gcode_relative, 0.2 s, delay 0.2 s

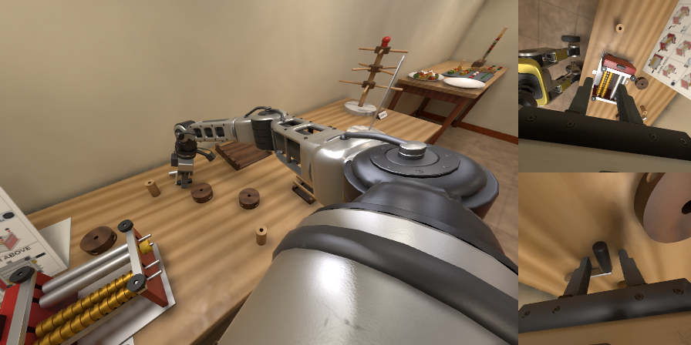R 605 -264 857, 18 25 -95, -82 57 0, 43. L 359 215 1267, 0 0 -100, 98 -17 0, 37. Base. Head -52 42. Camera 91 -66 1324, 45 -59 -67, -79 -61 0

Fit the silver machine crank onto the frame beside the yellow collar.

T1 G91 G1 X0.0 Y0.3 Z2.0 A0.0 B0.0 C0.0 S0.0
